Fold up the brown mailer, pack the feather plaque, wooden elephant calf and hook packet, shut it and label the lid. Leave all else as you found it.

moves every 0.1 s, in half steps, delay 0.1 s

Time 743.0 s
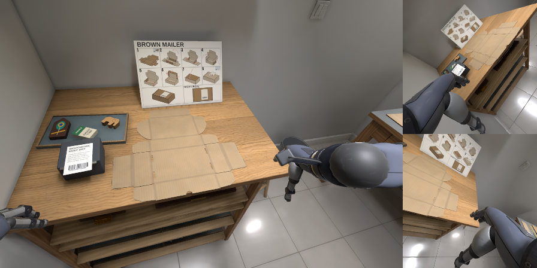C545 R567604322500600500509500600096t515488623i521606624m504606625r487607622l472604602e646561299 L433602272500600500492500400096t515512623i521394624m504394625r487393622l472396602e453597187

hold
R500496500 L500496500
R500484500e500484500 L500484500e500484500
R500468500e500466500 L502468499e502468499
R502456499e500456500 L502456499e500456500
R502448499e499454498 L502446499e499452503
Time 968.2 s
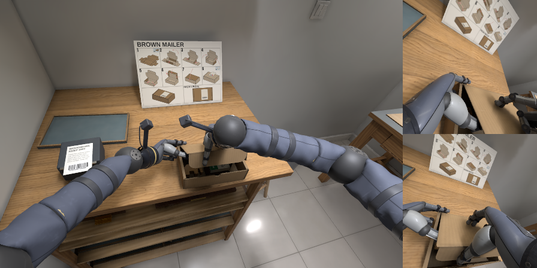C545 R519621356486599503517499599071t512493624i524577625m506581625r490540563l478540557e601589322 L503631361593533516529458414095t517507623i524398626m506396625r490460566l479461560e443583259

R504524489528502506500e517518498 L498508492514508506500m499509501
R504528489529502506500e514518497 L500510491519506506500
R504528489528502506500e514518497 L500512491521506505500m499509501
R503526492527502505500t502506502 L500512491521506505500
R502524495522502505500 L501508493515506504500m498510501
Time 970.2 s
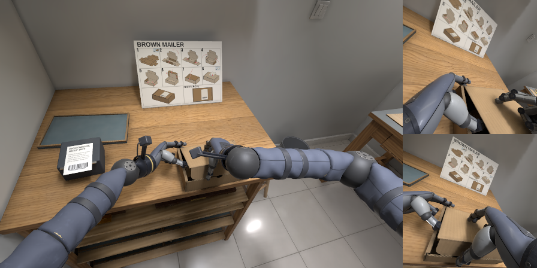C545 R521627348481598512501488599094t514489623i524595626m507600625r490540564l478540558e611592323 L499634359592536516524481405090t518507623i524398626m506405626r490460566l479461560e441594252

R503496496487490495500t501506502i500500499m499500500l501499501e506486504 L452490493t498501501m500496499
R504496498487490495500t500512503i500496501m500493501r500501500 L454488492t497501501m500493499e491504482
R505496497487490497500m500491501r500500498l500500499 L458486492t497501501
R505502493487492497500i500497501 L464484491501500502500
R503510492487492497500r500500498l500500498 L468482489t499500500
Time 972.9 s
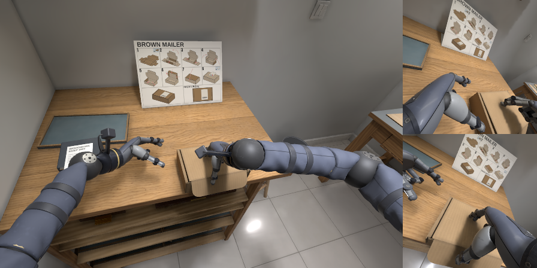C545 R523631345486599499489499599095t515492624i524602625m506602626r490540566l479539560e614592323 L481628355590542508516484403096t515510624i524397625m506397625r490460566l479461560e439593249

R503520496509502500500 L533522526501542529500
R503520496511502499500m499498501 L537524524502540526500
R503518496511504499500e497504499 L545524518501532520500
R503516496511504499500m499498501 L552522510502516513500
R504512498509502500500m498498500 L540516505501506506500e511496508
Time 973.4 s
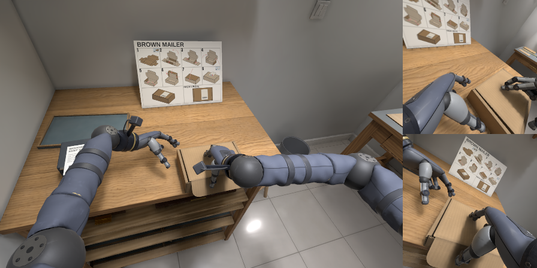C545 R523633345486598514490485598096t515491624i524603625m507602626r490540566l479539560e613594322 L491635360575562477482485403096t515510624i524397625m506397625r490460566l479461560e455591270

L518508500
hold
Rm498498500
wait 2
Rm498498500
L502500499
hold
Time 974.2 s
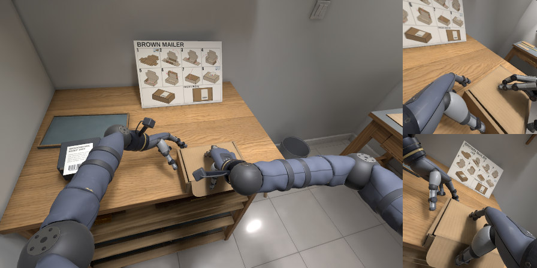C545 R523634345486597519491480598096t515491624i524603625m506603625r490540566l479539560e613594322 L496637360572564475480485403096t515510624i524397625m506397625r490460566l479461560e456591271

Rm498498501
hold
hold
R500502500503502501500t500509500i500493500m500490500
R500500500507502501500t500513500i500490500m500488500 L501500502
R497496499509500500500t500507501i500490500m501488500
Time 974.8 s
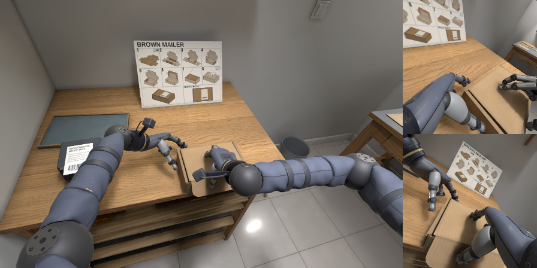C545 R523633345486597521491477597085t515496624i524595626m506597625r490540566l479539560e613594322 L496637360572564475480485403096t515510624i524397625m506397625r490460566l479461560e456591271

R496492502506500499500t500497500i500490499m500488500 L500498500
R495488507504498500500i500489500m500488500
R495486512i500489500m500488500
R497486513500498500500t500509501i500499500m500499499
R496486511i500502500m500502500r500501498l500500499
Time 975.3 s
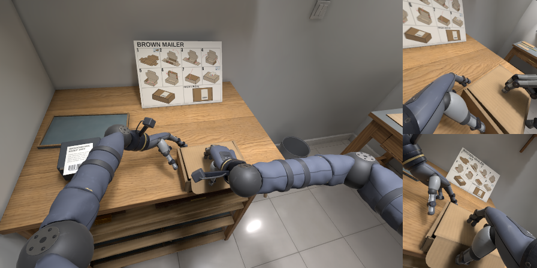C545 R522631346486596525490474596073t515493624i524581626m506580625r490540566l479539560e612593322 L496637360572564475480485403096t515510624i524397625m506397625r490460566l479461560e456591271

R496486511497498499500t500513501i499500500m500501500l500500498
R495484512493496499500i500498500m500498500r500501498
R496482511493498499500l500500498
R497482508494498501500t501507500i500498500m500498500r500500499
R497482508494496501500t501507500i500497500m500498500 Li500503501
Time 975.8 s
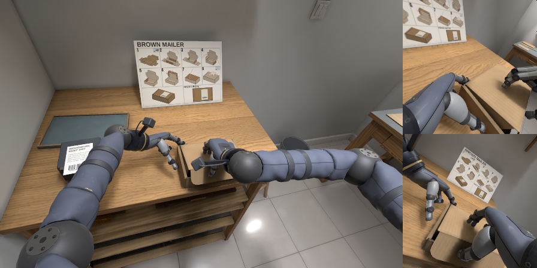C545 R521626349486597519487479597064t514502625i524581626m506581625r490541564l479539557e612590323 L496637360573564475480485403096t515510624i524395624m506396625r490460566l479461560e456591271

R498482510496496500500m500497500
R496486511496498500500t501508500i500497500m500497500 Li500504501m501500500
R495488512496498500500i500497500m500497500e502484504
R495490512496496500500
R497494513497496499500 Li500505502
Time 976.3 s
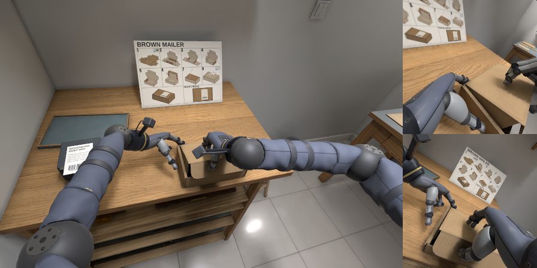C545 R520622351486598513483485597057t513505624i523577626m506576625r490541563l478539557e612586324 L496637360573564475481485403096t515510624i523394624m506396625r490460566l479461560e456591271

R496500511500496500500
R496502511503496501500 Li500506502
R496504511500498500500 Li501507502m500501500
R498506510496500500500 Li501507502
R499504507 Li501507502
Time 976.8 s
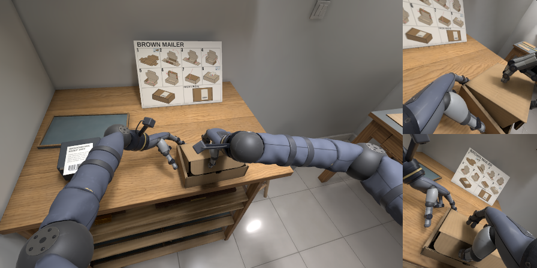C545 R519622353486598511481487597058t513503624i523576626m506576625r490541563l478539557e612586324 L496637361573564476481485403096t515510624i523395624m506396625r490460566l479461560e456591271

Li501508502
R499502503
hold
Li501508503
hold
Li501509503
hold
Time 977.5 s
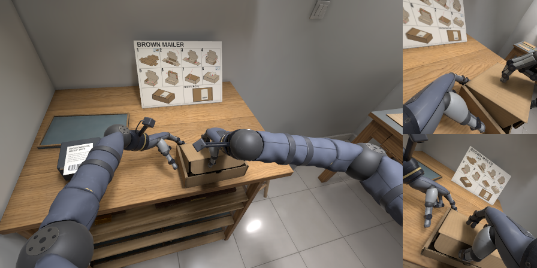C545 R519622353486598510480487597058t512503624i523576626m506576625r490541563l478539557e612586324 L496637361573564476481485403096t515510624i524395625m506396625r490460566l479461560e456591271

hold
R499502503 Li501509503
hold
Rt503509501
Rt503510501i500499500m500499500
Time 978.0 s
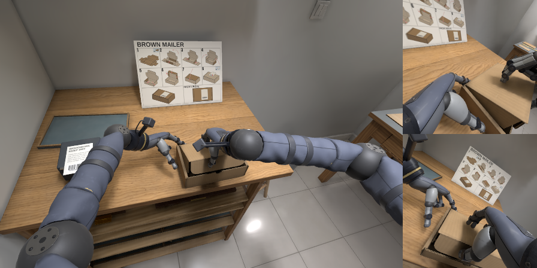C545 R519622353486598510480487597058t512503624i523576626m506576625r490541563l478539557e612586324 L496637361573564476481485403096t515510624i524396625m506397625r490460566l479461560e456591271

Rt503512500i500498499r500500499
Rt503513500m500498499l500501499
Rt503514500i500498499m500498499 Li501509503
Rt503513500m500498499r500500499
Rt503517500i500495500m500495500l501500499
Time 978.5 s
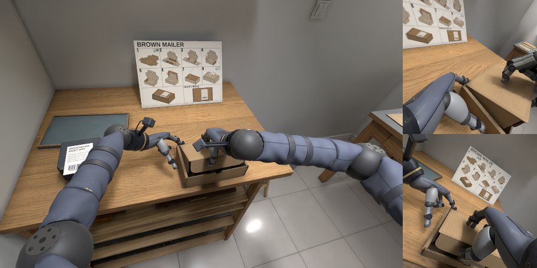C545 R519622353486598510480487597053t513506624i523574624m506574624r490541562l478540556e612586324 L496637361573564476481485403096t515510624i524397625m506397625r490460566l479461560e456591271

Rt503518499i500494500m500494500
Rt503520498i500494499m500494499r500501499
Rt503506500i500506501m500506501r500500501l500500502
Rt503506500i500509501m500509501r500500502
Rt504506500m500510501 Li501506502
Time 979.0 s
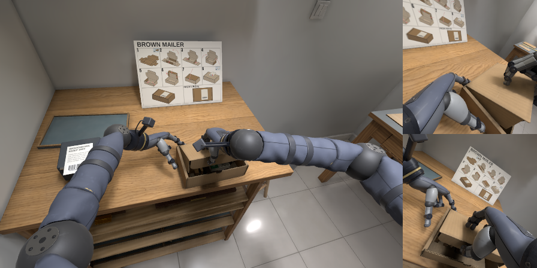C545 R519622353486598510480487597045t512512624i523572625m506572624r490541562l479540556e612586324 L495637361573564476481485403096t515510624i523399626m506397625r490460566l479461560e456591271

Rt504508500m500504500r500500502l500500502
Rt505510500m500500501r500500502 Li501505501
R500506504498500501500t505511500m500499500
R497510508496500500500t505512500m500499500r500499502l500499501
R497514508493500499500t505512500 Li501506502
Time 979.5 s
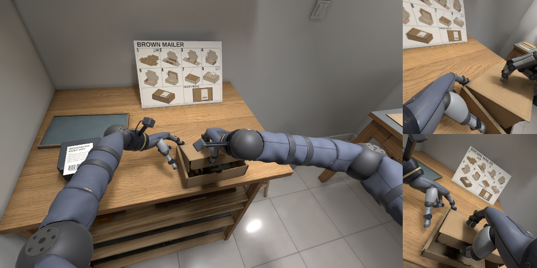C545 R519622353485598510480488597051t513511624i523577625m506578625r490541565l479540559e612586324 L496637361573564476481485403096t515510624i523397625m506397625r490460566l479461560e456591271

R498520505494500501500t505513500
R500522500498502501500t505514499 Li502507502
R502526495504502500500 Li502508502
R501528493507502501500t505515498
R501528493509502500500t505516498m500499502
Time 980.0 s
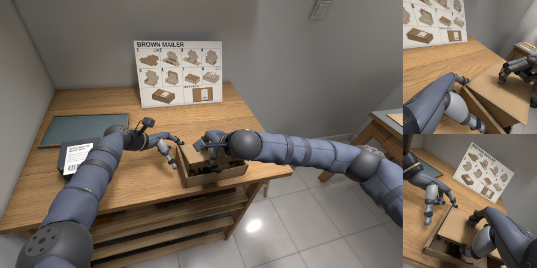C545 R519625353486599508480489597050t514512625i523577625m507578624r491540566l478539559e612588324 L495637361573564476481485403096t515510624i523396625m506397625r490460566l479461560e456591271

R501526493t505516498m500499503
R501520497500500500500t505516498
R500516500496500500500t505516498m499498503
Rt505517498m499497503
hold
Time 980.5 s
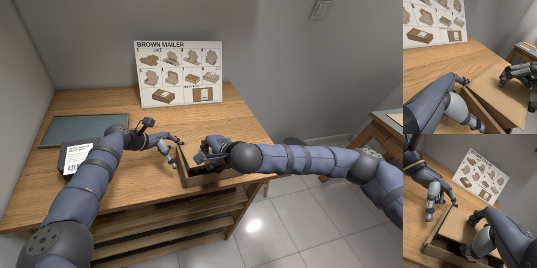C545 R520627352485598516480481596048t515515625i523577625m507579624r491540566l478539559e613590323 L495637361573564476482485403096t515510624i523398625m506397625r490460566l479461560e456591271

Rm499497503
Rm499496503 Li502505501
Rt506514498i500503500m499499503 Li502505501
Rt506505499i500511500m499508503 Li503504500
R499518498491504500500t506494501i500518500m499520503 Li503503500
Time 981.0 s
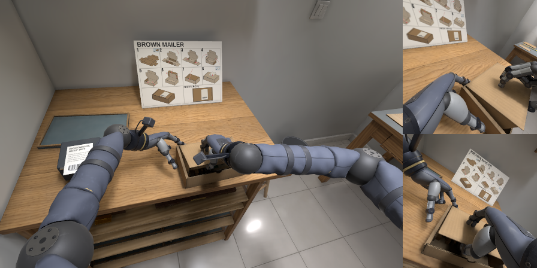C545 R520627352485597516480481596048t515515625i523578625m506579625r491540566l478539559e613590323 L495637361573564476482485403096t515510624i523397625m506397625r490460566l479461560e456591271

Rt506491501m499523502 Li503502500
R498510496491504500500t505490501m499517500 Li502501499
R499502494t502493500m500506498 Li502499499
R501502493496504500500t501496499m501496498 Li501497498
R501502493496504500500t500498499m501493498 Li501495498
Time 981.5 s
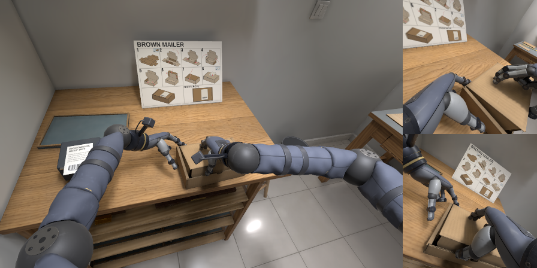C545 R520629351486598513482485597084t519500625i523595625m505603627r491540566l478539559e612591323 L496637361573564475481485403096t515510624i525399626m506397625r490460566l479461560e456591271

R499502494496502500500t499499499 Li500494497
R500502491496502500500t498499500m500496500 Li500493497
R500504491496502500500t497499500m500495500 Li499497499
R501504493494502501500t497500500m500494501
R501506493t498500500 Li499499500
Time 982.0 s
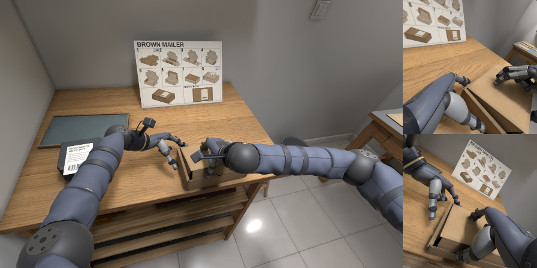C545 R520629349486599509485489598085t517498624i523595625m506599625r491540566l478539559e612591323 L496637360572564475480485403096t515510624i525398625m506397625r490460566l479461560e456591271

R503506492493500499500m500494501
R502508490493500499500m500493501
Rm499493500 L500500500
hold
R501504497497500499500
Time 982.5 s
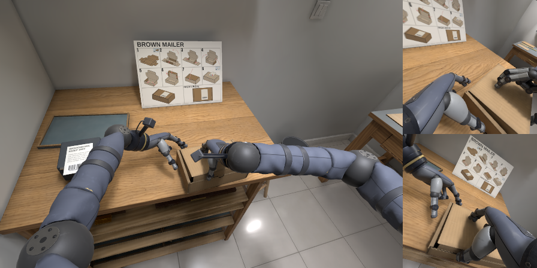C545 R520630348485599506486492599084t515497624i523595625m507597625r491540566l478539559e612592323 L496637360572564475480485403096t515510624i524397625m506397625r490460566l479461560e456591271

Rm499494501
Rt500499500i500502500m499495501
Rt500492499i500505500m499502501
R501506497496502500500t500493499m499504501
R500508496i500504500m500505501
R501510497496502500500t500499500i500503500m500505500
R501514497m500504500e500500500
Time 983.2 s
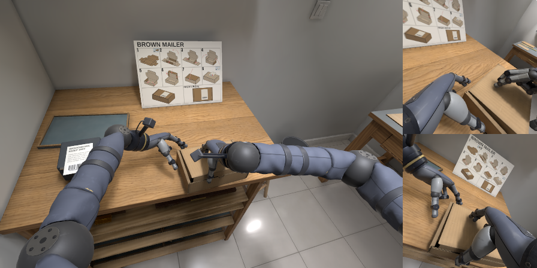C545 R520630347485599505486493599095t515490623i524601625m506599626r491540566l478539559e611592323 L496637360572564475480485403096t515510624i524397625m506397625r490460566l479461560e456591271

R500516496500502500500m500503500
R501518497502500499500m500503500
R501520497504500498500
R502518499504500500500
R501516502503500501500
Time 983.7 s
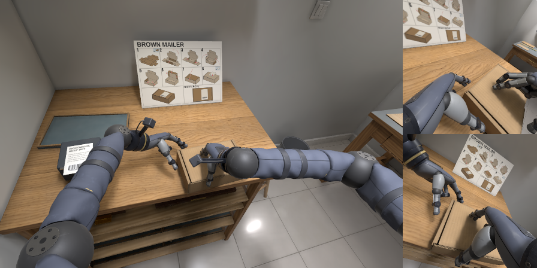C545 R520633346486599507487491599096t515490624i524603625m506603625r491540566l478539559e611593322 L496637360572564475480485403096t515510624i524397625m506397625r490460566l479461560e456591271

R501514502
hold
R501512502497500499500
Rm501500501
R502510504 Lt500497501i500501500m500502500
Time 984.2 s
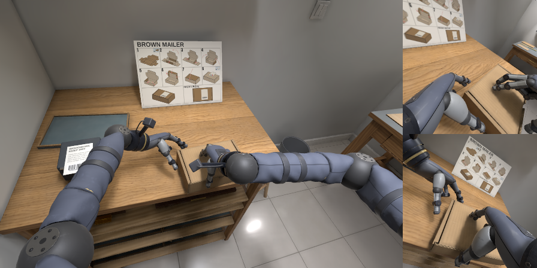C545 R520634346485598510488488598096t515490624i524603625m506604625r491540566l478539559e611594322 L496637360572564475480485403096t515510624i524397625m506397625r490460566l479461560e456591271

R510506502511500499500 L483494502t500488501i500510500m500510500
R521500501529500499500 L460482500t500486500i500512500m500512500
R519492502531498500500 L447474497i500511500m500512500
R509492505521498501500m499499499 L446472491501498502500t500491499i500511500m500512500
R500496513510500502500 L447476484504494509500t500487500i500512500m500512500
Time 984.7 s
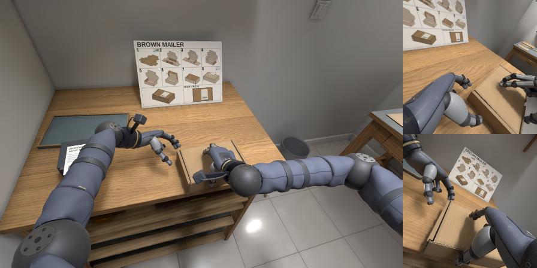C545 R523633347485595526487472595096t515490624i524603625m507604626r491540566l478539559e614594322 L489634360572564475480485403072t515496624i524409625m506409625r490460566l479461560e455589271

R495500522e499490503 L448480476509488518500t500486500i500511500m500512500
R494500528 L445482465513482527500t500488500i500512500m500512500
R494498528t500502501 L442482455516478537500t500496500i500503500m500503500e425452406
R498484514497500499500t500503501 L442484450518476540500t500502500i500501500m500501500e434444408
R507466501493500499500t500504501 L446484449519476539500t500498500i500503500m500503500
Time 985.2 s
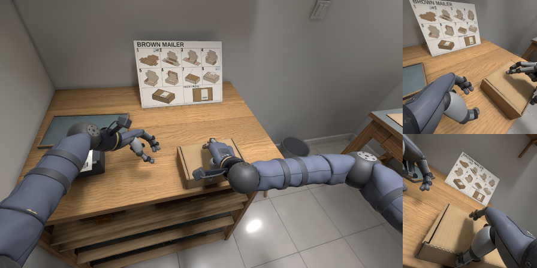C545 R521633353484594530487468594096t515488623i524603625m506603625r491540566l478539559e613593323 L473629353559580491496491400040t515480624i524426626m506426625r490460566l479461560e439581254

R517458503490496498500 L447486451519476539500t500494499i500505499m500504499l500500499
R527460514487492497500t500501500 L447486451521476539500t501477495i499512498m500511497r500500498l500500498
R536470523484480495500t500499500 L448490454524476535500t500499500i500501500m500501500r500501500l500501500
R545482532482466491500 L450496458527478531500r500500501l500500501
R548488539481458489500e572468498 L452500461530482530500r500500501
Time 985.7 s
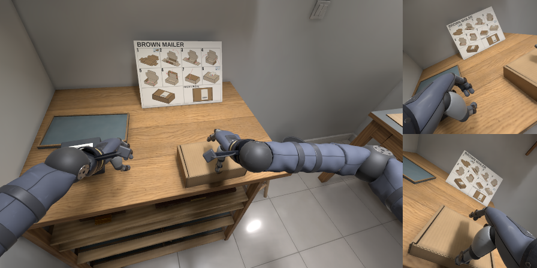C545 R528623356486598517475480595096t515491624i524603625m506603625r491540566l478539559e625586324 L455625339522595522521518404024t516471623i523432625m506431624r490460565l479461559e428571226

R549494541483454488500e564468495 L452504466533484526500e491534428
R548494539483452488500 L454506469534486523500e497542435
R546494535483452488500 L455510471535488521500e501540444
R545494536486454489500 L458510474535490521500e503532452
R542496535486456489500 L459512476534490519500e505530460
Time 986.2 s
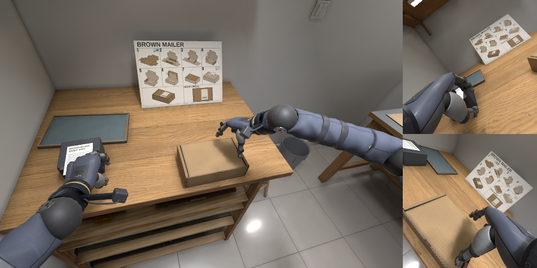C545 R540621365494600497439498579096t515491624i524603625m506603625r491540566l478539559e636579323 L443626331498587550526548416034t515478624i524429625m506429625r490460566l479461560e427579212

R544496534486456489500 L459512476534490519500e506530468
R543496532485456487500 L456514475536490518500
R547496537484450486500 L454514474539488521500
R545496538483448488500 L455514473541490520500
R529498523489466492500 L474508484527494514500
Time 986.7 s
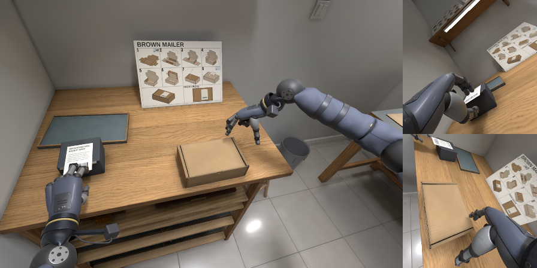C545 R553620375509598483412516545096t515491624i524603625m506603625r491540566l478539559e632577324 L430629325477564574521577440034t515478624i524429625m506429625r490460566l479461560e428586203

hold
L500498500503500501500
hold
hold
hold
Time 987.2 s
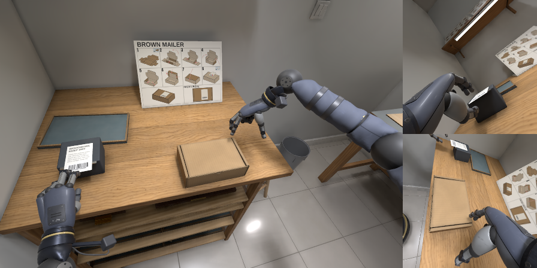C545 R557620377515597481407521531096t515491624i524603625m506603625r491540566l478539559e627576325 L427629323472553580517585450034t515478624i524429625m506429625r490460566l479461560e429589202

hold
Rt500508500i500491500m500491500 L495504521
Rt500512500i500488500m500487500 L489508541
R501500502t500511500i500489500m500487501 L485510547
Rt500511500i500489500m500487501 L486506540
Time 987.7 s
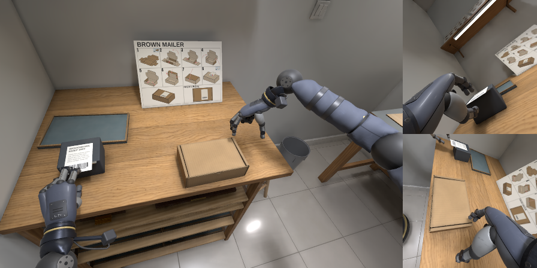C545 R557620377515597481407521531081t515498625i523594626m506595625r491540566l478539559e627576325 L425631327472553580517585450034t515478624i524429625m506429625r490460566l479461560e429592206

Rt500513500i500488500m500488500 L488502535
Rt500513500i500489500m500488500 L490500529
Rt500511500i500489500m500488500 L495500516
Rt500510500i500490500m500495500
Ri500494500m500494500
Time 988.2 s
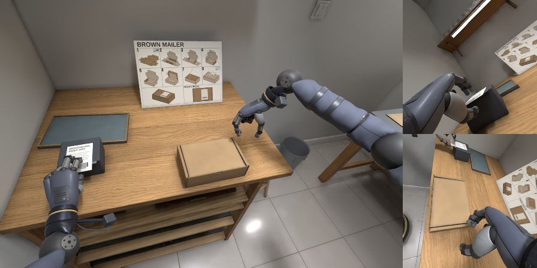C545 R557620378516597481407521531045t515516625i523577626m506576626r491540566l478539559e627576325 L422632336472553580517585450034t515478624i524429625m506429625r490460566l479461560e431597212

Rt500503500i500496500
Ri500497499m500498499
Rt500510498i500494499m500494498r499501498l501501499
Rt500501500i501500500m500499500r499500500l501500500 Lt500495500i500505500m500504500
Ri500502500
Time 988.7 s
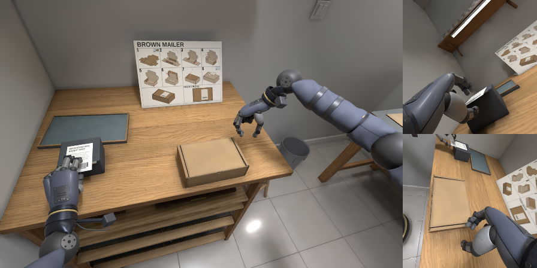C545 R557620378516597481407521531030t515524624i523568625m506570625r490540566l479539559e627576325 L422632336472553580517585450034t515478624i524429625m506429625r490460566l479461560e431597212

Rr500500501 Li500505500m500505500
Ri500501500 Lt500496500i500505500m500505500
Li500505500m500505500
Lt500497500i500505500m500505500
Lt500497500i500505500m500505500
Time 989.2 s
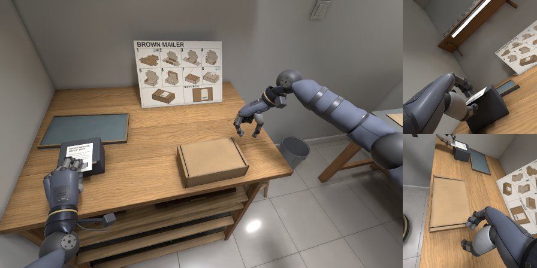C545 R557620378516597481407521531031t515524625i524570625m506569625r490540566l479539560e627576325 L422632336472553580517585450020t515472624i524437625m506436625r490460566l479461560e431597212

Lt500497500i500505500m500505500
Lt500496500i500505500m500505500
Lt499496500i500506500m500505500
Lt499496500i500506500m500505500
Lt500496500i500505500m500505500
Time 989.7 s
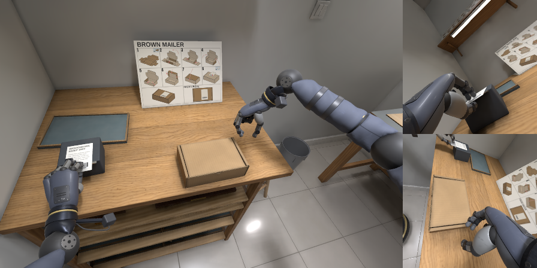C545 R557620378516597481407521531031t515524625i524570625m506569625r490540566l479539560e627576325 L422632336472553580517585450006t515466624i524445626m506445625r490460566l479461560e431597212

Lt500496500m500504500
Lt500495500i499501499
L501502502t500497499i499504499
Lt501492497i498506498m499504497r500500499l500500498
Lt502487495i498509497m499507496r500500497
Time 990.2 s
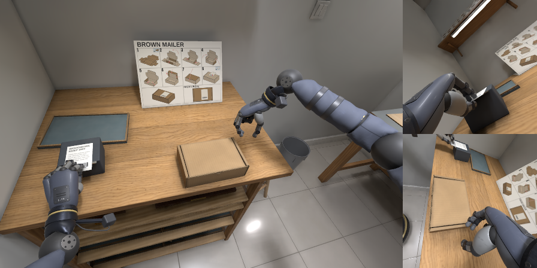C545 R557619378515597481407521531031t515524625i524570625m506569625r490540566l479539560e627576325 L422631336472553580517585450002t515465625i524448626m507447626r490460566l479461560e431597212

Lt502485495m499508496l501500497
Lr500500497
Li498508497r500500497l501499497
Lr500500497
Lr500500497l500500498
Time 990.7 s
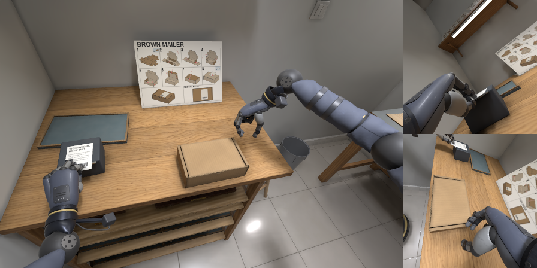C545 R557619378515597481407521531031t515524625i524570625m506569625r490540566l479539560e627576325 L422631336472552581517585451000t515462624i524449626m506448625r490460562l479460556e431597212

Lr500500497l500500498
hold
Lr500499498l500499498
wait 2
Lt501488496r499499499l500499499
hold
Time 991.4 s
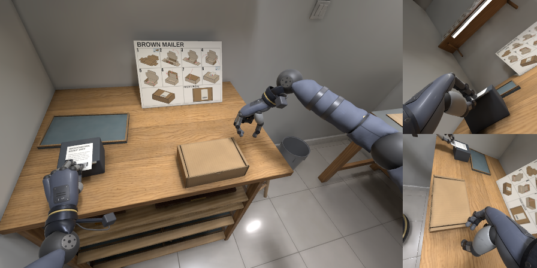C545 R557619378515597481407521531031t515524625i524570625m506569625r490540566l479539560e627576325 L422631336472552581517585451000t515462624i524449626m506448625r490459557l478458552e431597212

hold
L500498500r500499499l500500499
L502482499
L503466496
L504454494
L504444489
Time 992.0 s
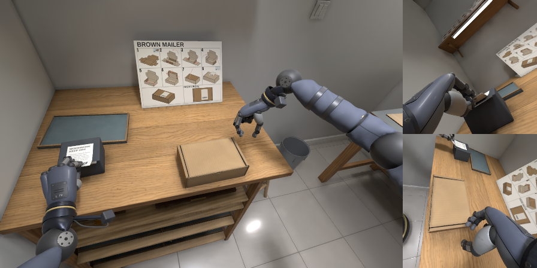C545 R557620378516597481407521531031t515524625i524570625m506569625r490540566l479539560e627576325 L422625336472553580517585450000t515461623i524450625m506450625r490458556l478458551e430593210

L505436487
L507436488
L511444490
L522456494
L531468500
